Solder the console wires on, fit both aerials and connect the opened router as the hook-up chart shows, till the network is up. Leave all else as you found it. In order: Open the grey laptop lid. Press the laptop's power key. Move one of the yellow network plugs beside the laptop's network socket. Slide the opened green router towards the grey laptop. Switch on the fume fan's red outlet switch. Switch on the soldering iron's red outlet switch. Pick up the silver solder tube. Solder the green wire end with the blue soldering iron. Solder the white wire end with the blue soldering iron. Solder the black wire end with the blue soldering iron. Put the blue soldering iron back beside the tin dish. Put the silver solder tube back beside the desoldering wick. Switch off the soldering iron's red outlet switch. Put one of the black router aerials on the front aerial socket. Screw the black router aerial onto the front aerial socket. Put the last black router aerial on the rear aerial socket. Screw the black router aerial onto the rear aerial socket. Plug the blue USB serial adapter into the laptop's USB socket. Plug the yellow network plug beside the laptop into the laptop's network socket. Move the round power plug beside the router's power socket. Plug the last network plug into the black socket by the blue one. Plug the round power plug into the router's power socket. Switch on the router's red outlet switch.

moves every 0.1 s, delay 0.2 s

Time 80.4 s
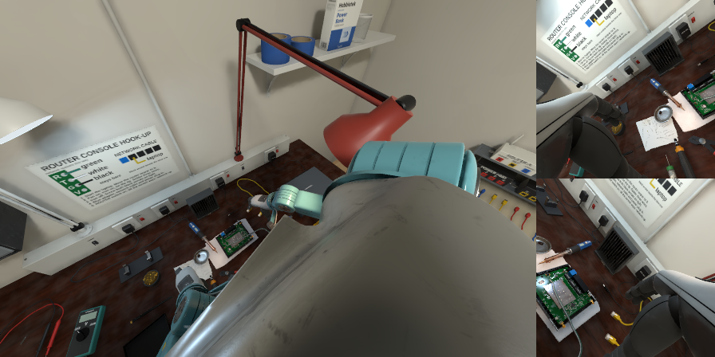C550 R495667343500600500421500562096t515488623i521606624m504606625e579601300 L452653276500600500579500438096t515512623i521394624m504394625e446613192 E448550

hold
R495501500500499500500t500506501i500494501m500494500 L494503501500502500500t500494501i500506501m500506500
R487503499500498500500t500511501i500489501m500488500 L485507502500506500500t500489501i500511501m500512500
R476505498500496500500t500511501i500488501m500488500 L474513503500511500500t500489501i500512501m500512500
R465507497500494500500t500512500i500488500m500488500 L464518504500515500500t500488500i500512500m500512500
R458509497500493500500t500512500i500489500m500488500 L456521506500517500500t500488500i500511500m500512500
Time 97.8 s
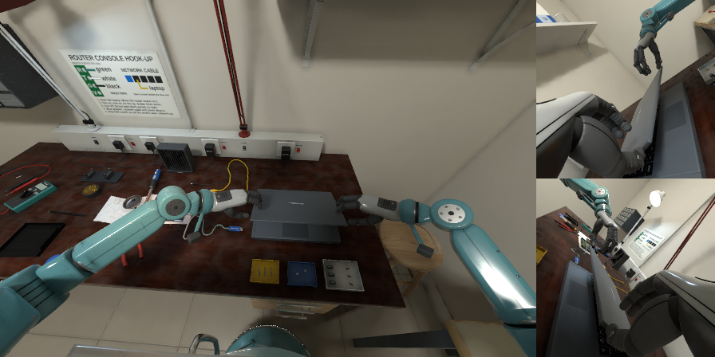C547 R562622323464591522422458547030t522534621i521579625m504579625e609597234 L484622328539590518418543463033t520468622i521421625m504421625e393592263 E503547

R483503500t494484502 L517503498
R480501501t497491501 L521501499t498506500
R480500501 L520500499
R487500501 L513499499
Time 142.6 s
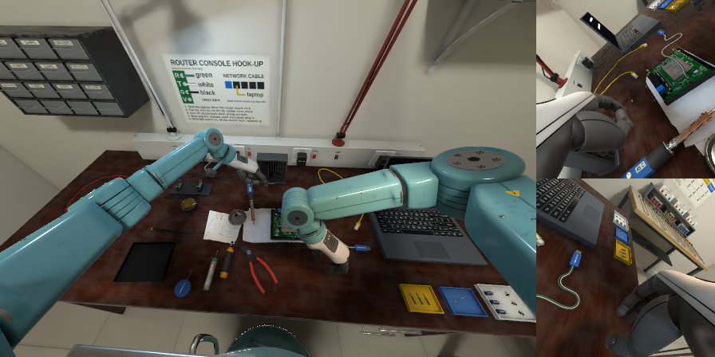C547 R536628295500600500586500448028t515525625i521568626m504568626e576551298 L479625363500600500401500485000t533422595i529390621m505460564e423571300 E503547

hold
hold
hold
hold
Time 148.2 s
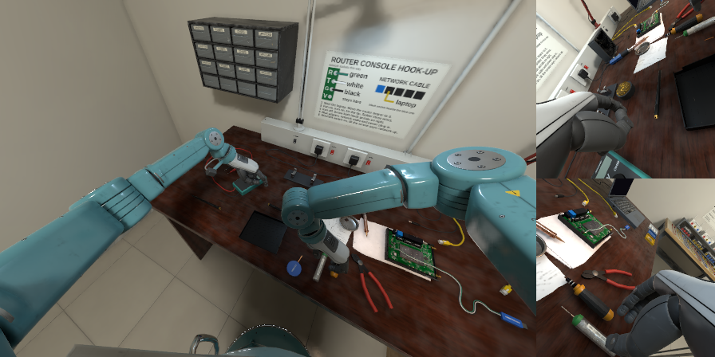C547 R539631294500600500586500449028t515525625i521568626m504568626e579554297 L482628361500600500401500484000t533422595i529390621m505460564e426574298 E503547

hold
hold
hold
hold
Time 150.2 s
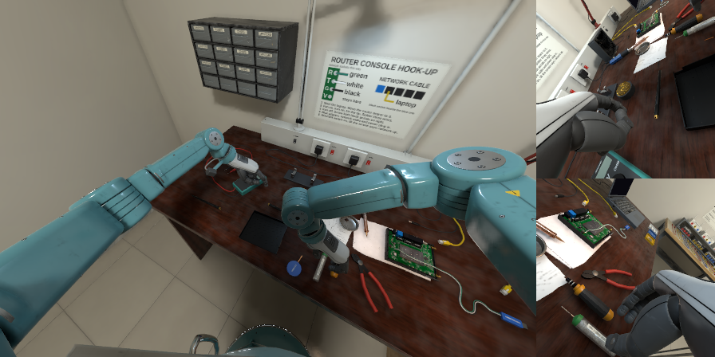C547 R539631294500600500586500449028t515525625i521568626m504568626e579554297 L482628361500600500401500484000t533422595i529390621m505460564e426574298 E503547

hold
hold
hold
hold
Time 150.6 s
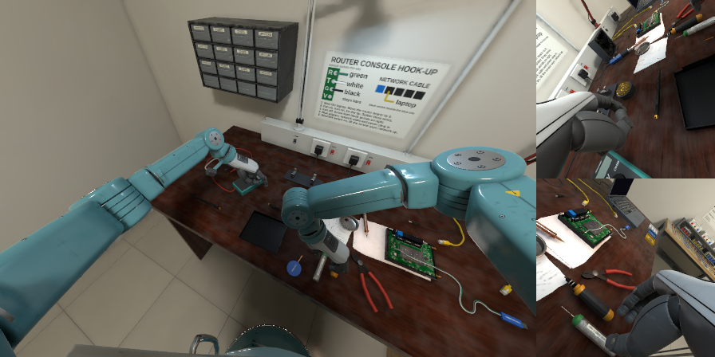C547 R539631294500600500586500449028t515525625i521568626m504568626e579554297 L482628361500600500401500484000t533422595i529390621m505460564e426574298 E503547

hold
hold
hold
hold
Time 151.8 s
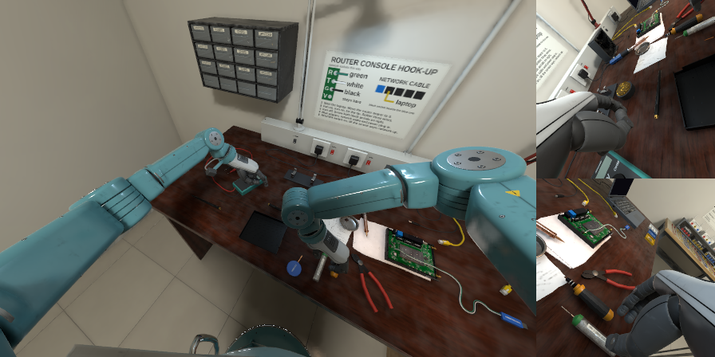C547 R539631294500600500586500449028t515525625i521568626m504568626e579554297 L482628361500600500401500484000t533422595i529390621m505460564e426574298 E503547

hold
hold
hold
hold
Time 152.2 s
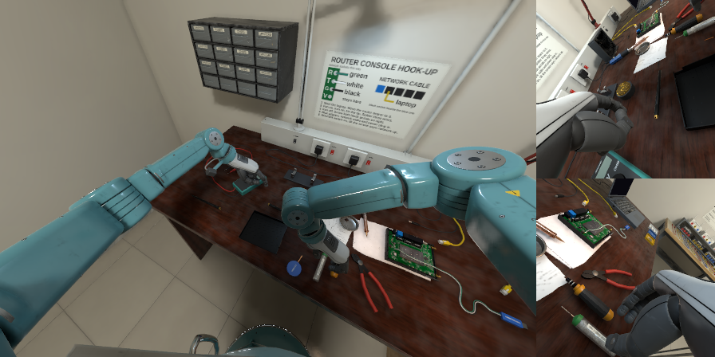C547 R539631294500600500586500449028t515525625i521568626m504568626e579554297 L482628361500600500401500484000t533422595i529390621m505460564e426574298 E503547

hold
hold
hold
hold
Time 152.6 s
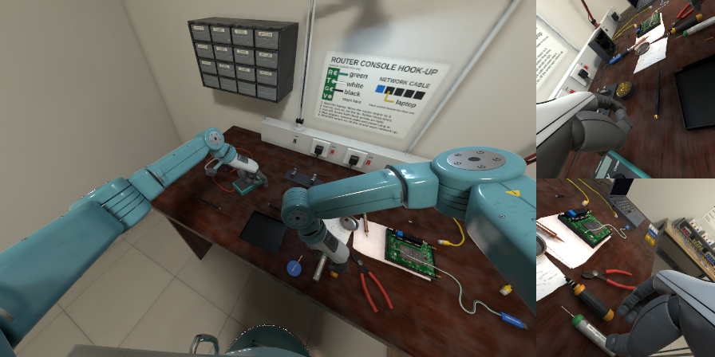C547 R539631294500600500586500449028t515525625i521568626m504568626e579554297 L482628361500600500401500484000t533422595i529390621m505460564e426574298 E503547

hold
hold
hold
hold
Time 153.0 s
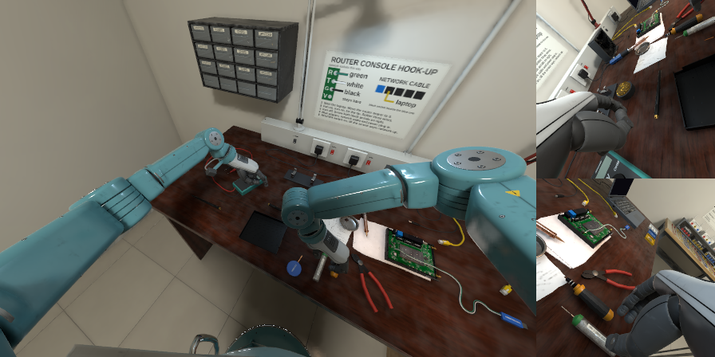C547 R539631294500600500586500449028t515525625i521568626m504568626e579554297 L482628361500600500401500484000t533422595i529390621m505460564e426574298 E503547

hold
hold
hold
hold
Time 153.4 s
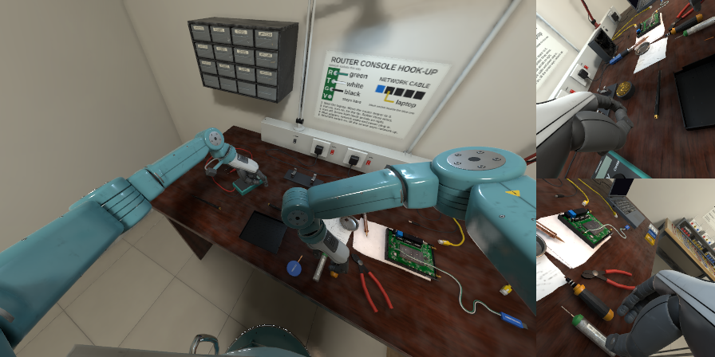C547 R539631294500600500586500449028t515525625i521568626m504568626e579554297 L482628361500600500401500484000t533422595i529390621m505460564e426574298 E503547

hold
hold
hold
hold
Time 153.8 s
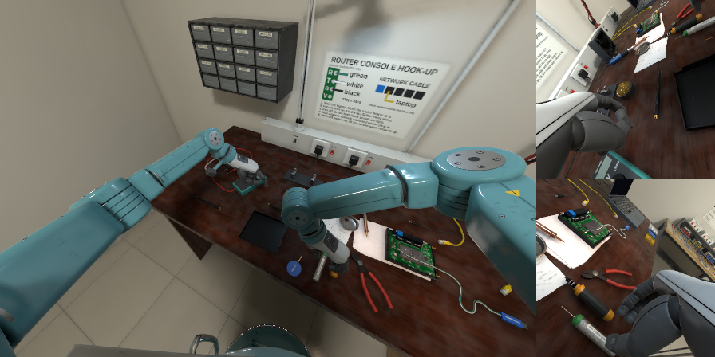C547 R539631294500600500586500449028t515525625i521568626m504568626e579554297 L482628361500600500401500484000t533422595i529390621m505460564e426574298 E503547

hold
hold
hold
hold
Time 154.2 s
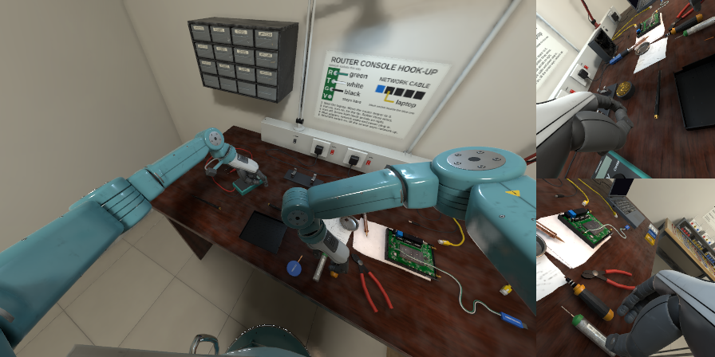C547 R539631294500600500586500449028t515525625i521568626m504568626e579554297 L482628361500600500401500484000t533422595i529390621m505460564e426574298 E503547

hold
hold
hold
hold
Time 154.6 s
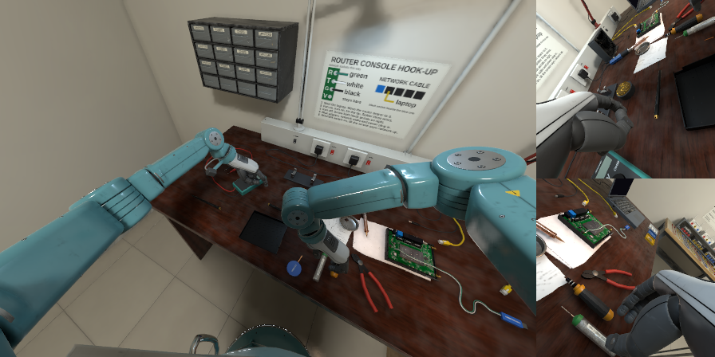C547 R539631294500600500586500449028t515525625i521568626m504568626e579554297 L482628361500600500401500484000t533422595i529390621m505460564e426574298 E503547

hold
hold
hold
hold
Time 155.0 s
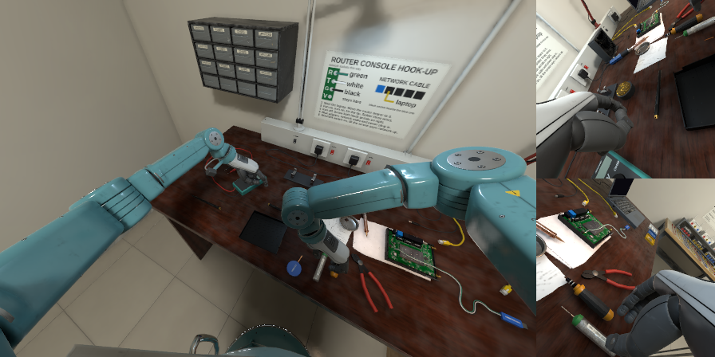C547 R539631294500600500586500449028t515525625i521568626m504568626e579554297 L482628361500600500401500484000t533422595i529390621m505460564e426574298 E503547

hold
hold
hold
hold
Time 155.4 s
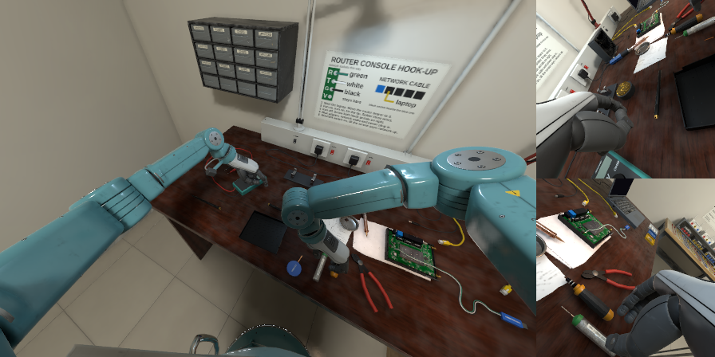C547 R539631294500600500586500449028t515525625i521568626m504568626e579554297 L482628361500600500401500484000t533422595i529390621m505460564e426574298 E503547

hold
hold
hold
hold
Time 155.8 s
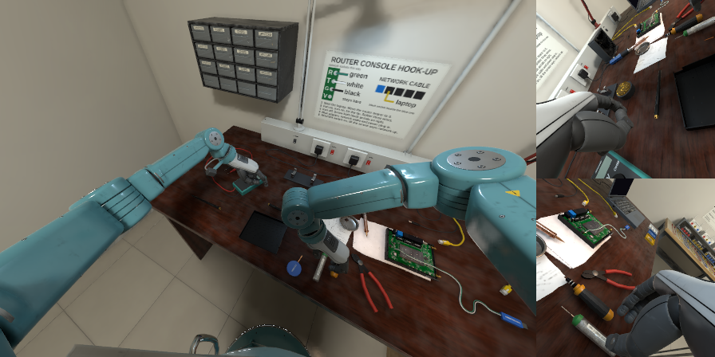C547 R539631294500600500586500449028t515525625i521568626m504568626e579554297 L482628361500600500401500484000t533422595i529390621m505460564e426574298 E503547

hold
hold
hold
hold
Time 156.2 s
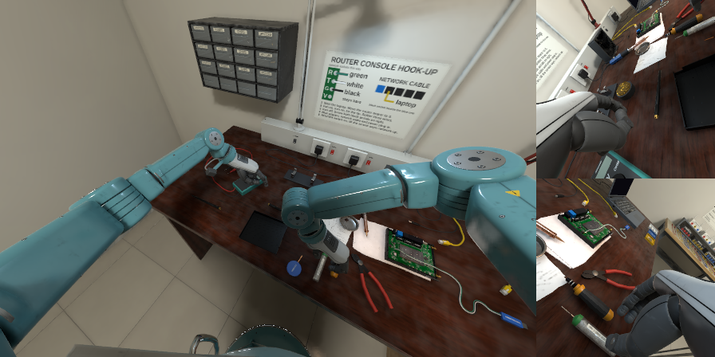C547 R539631294500600500586500449028t515525625i521568626m504568626e579554297 L482628361500600500401500484000t533422595i529390621m505460564e426574298 E503547

hold
hold
hold
hold
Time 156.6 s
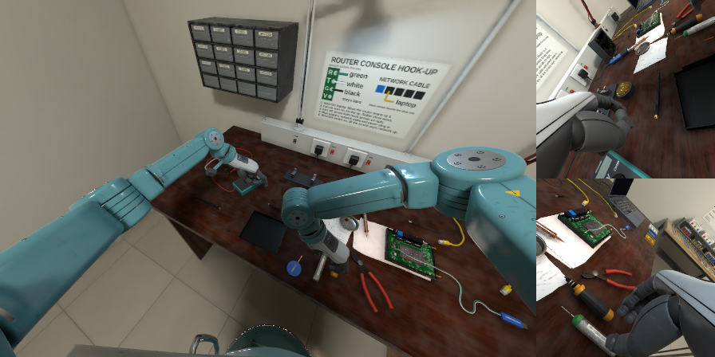C547 R539631294500600500586500449028t515525625i521568626m504568626e579554297 L482628361500600500401500484000t533422595i529390621m505460564e426574298 E503547

hold
hold
hold
hold
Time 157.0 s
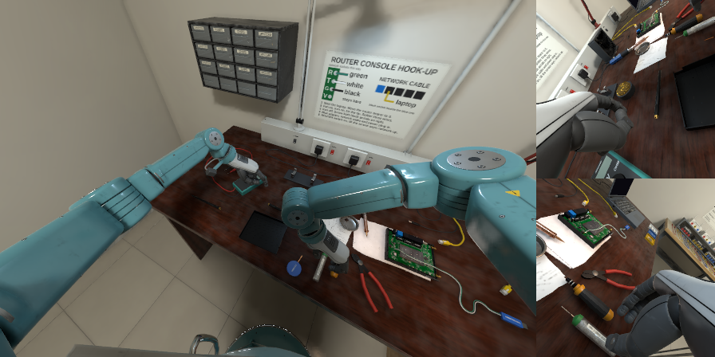C547 R539631294500600500586500449028t515525625i521568626m504568626e579554297 L482628361500600500401500484000t533422595i529390621m505460564e426574298 E503547

hold
hold
hold
hold
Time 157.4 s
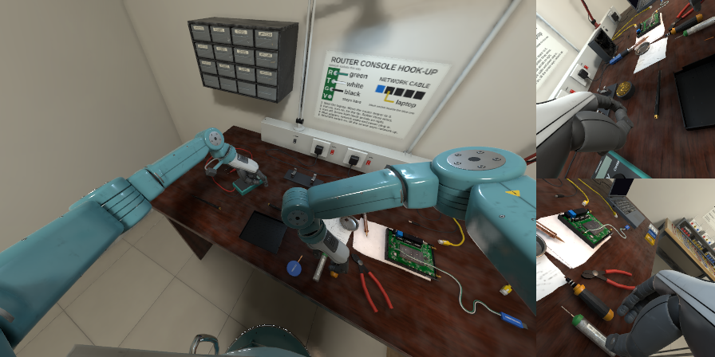C547 R539631294500600500586500449028t515525625i521568626m504568626e579554297 L482628361500600500401500484000t533422595i529390621m505460564e426574298 E503547

hold
hold
hold
hold
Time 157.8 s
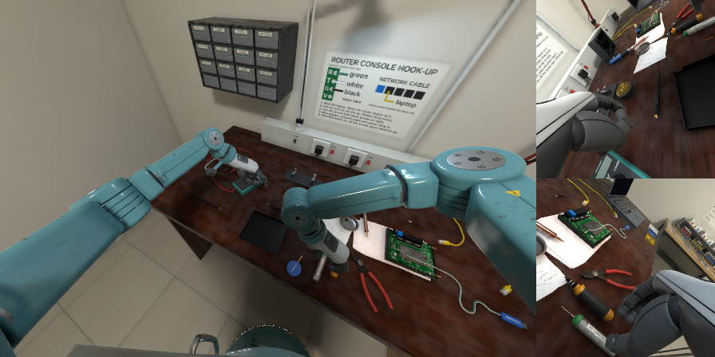C547 R539631294500600500586500449028t515525625i521568626m504568626e579554297 L482628361500600500401500484000t533422595i529390621m505460564e426574298 E503547

hold
hold
hold
hold
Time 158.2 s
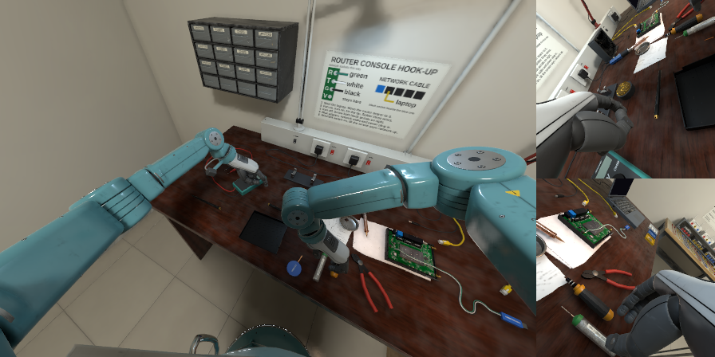C547 R539631294500600500586500449028t515525625i521568626m504568626e579554297 L482628361500600500401500484000t533422595i529390621m505460564e426574298 E503547

hold
R500508499
R499517499
R499521499
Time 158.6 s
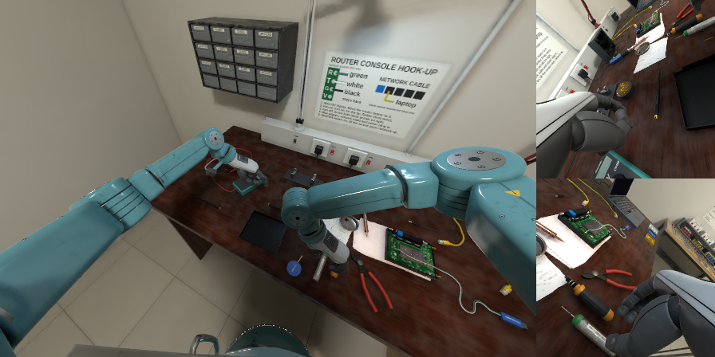C547 R539631294500600500586500449028t515525625i521568626m504568626e579555297 L482628361500600500401500484000t533422595i529390621m505460564e426574298 E503547

R499522498500499500500
R499521498
R499519498
R499515500
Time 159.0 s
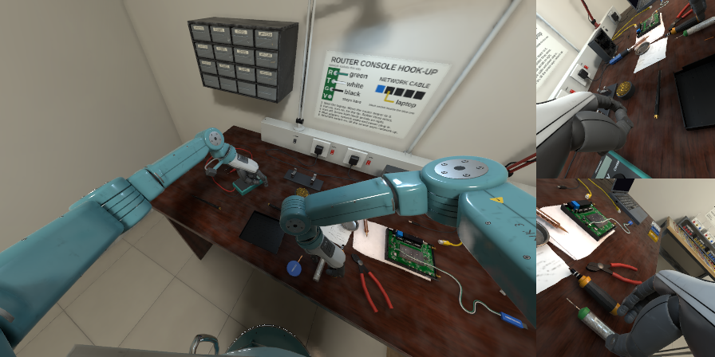C547 R539640293500600499586500450028t515525625i521568626m504568626e577561296 L482628361500600500401500484000t533422595i529390621m505460564e426574298 E503547

R499510500
R500505500
hold
hold
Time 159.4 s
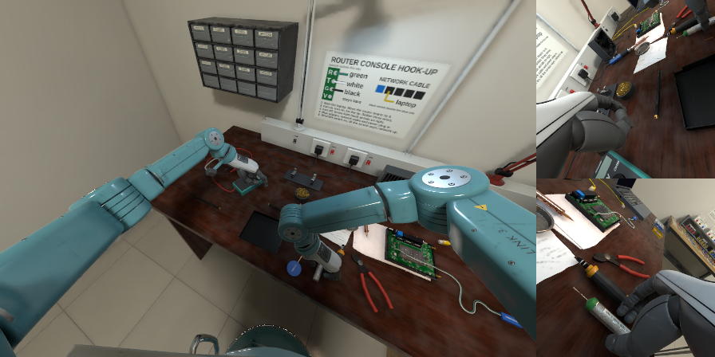C547 R539646293500600500587500450028t515525625i521568626m504568626e575564296 L481628361500600500401500484000t533422595i529390621m505460564e426574298 E503547

hold
hold
Rt500503500i500497500m500498500
Rt500506500i500493500m500494500
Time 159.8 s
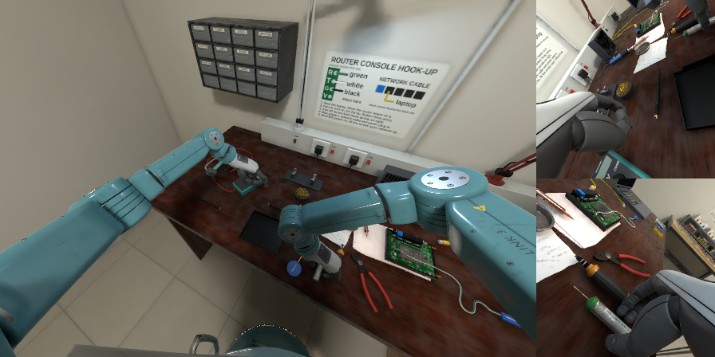C547 R539646293500600500587500450028t515525625i521568626m504568626e575564296 L481628361500600500401500484000t533422595i529390621m505460564e426574298 E503547

hold
Rt500506500i500493500m500494500
Rt500505500i500493500m500494500
Rt500505500i500493500m500494500
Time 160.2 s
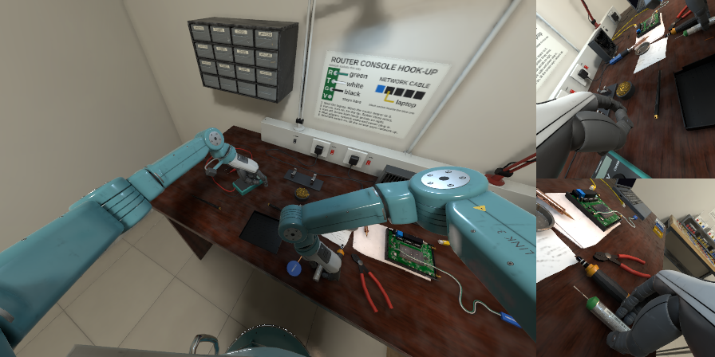C547 R539646293500600500587500450017t516530625i521562626m505563626e575564296 L481628361500600500401500484000t533422595i529390621m505460564e426574298 E503547

Rt500502499i500497499m500499499
Rt500508497i500494497m500498498
Rt501514495i500491496m500497498
Rt502519494i499489496m500495498
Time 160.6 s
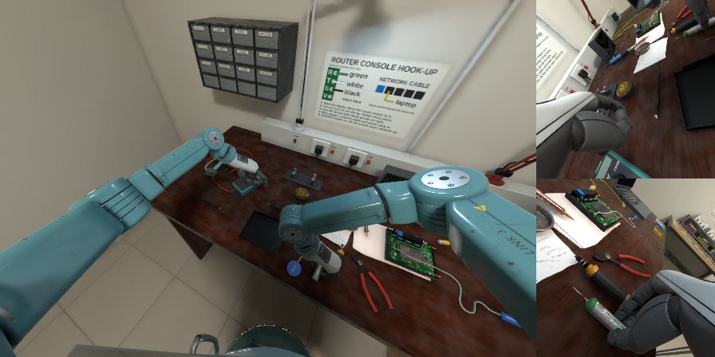C547 R539646293500600500587500450013t515531625i521559626m504559626e576564296 L481628361500600500401500484000t533422595i529390621m505460564e426574298 E503547

Ri499489496
Rt502517495
hold
hold
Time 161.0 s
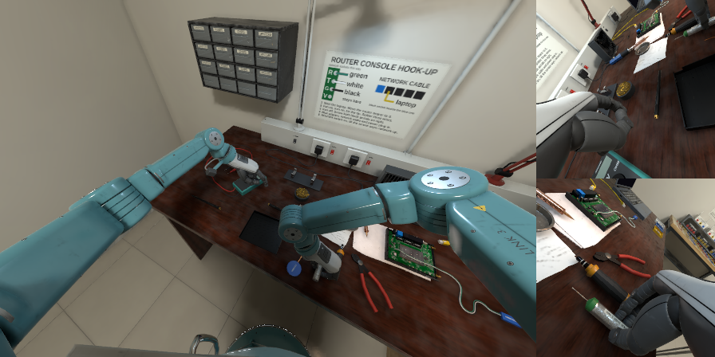C547 R539646293500600500587500450011t515533624i521559626m504560625e575564296 L482628361500600500401500484000t533422595i529390621m505460564e426574298 E503547

hold
Ri500491497
hold
hold
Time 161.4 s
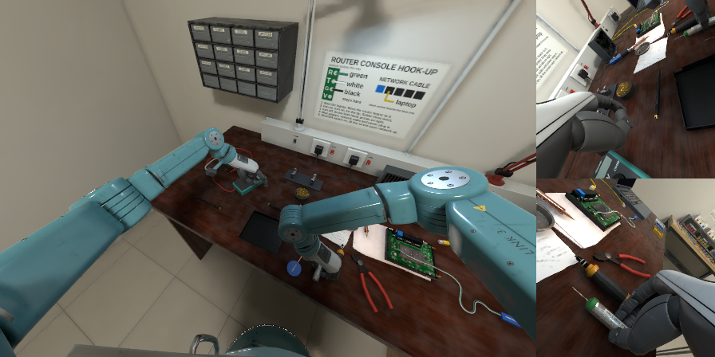C547 R539646293500600500587500450011t515533624i521559626m504560625e575564296 L482628361500600500401500484000t533422595i529390621m505460564e426574298 E503547

hold
hold
Ri499492498
hold
